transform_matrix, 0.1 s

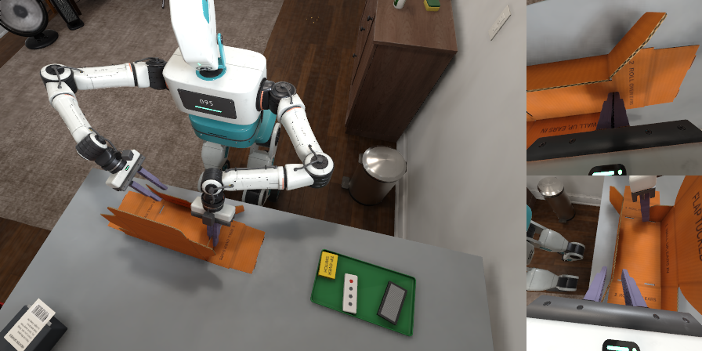R 443 -92 79, 0 50 -86, 100 -1 0, 35. L 536 136 19, 42 0 -91, 1 100 0, 2. Base. Camera 731 398 934, -46 -17 -87, -29 96 -3
right matrix: 0.014 1.000 0.005 0.443 0.864 -0.014 0.503 -0.092 0.503 -0.003 -0.864 0.079; gripper: 0.035
left matrix: -0.908 0.007 0.419 0.536 0.007 1.000 -0.003 0.136 -0.419 0.000 -0.908 0.019; gripper: 0.002
base: 0.000 0.000 0.000

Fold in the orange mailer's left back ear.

right matrix: -0.045 0.999 0.028 0.450 0.870 0.025 0.493 -0.108 0.491 0.046 -0.870 0.099
left matrix: -0.915 0.016 0.403 0.535 0.013 1.000 -0.009 0.137 -0.403 -0.003 -0.915 0.011; gripper: 0.000
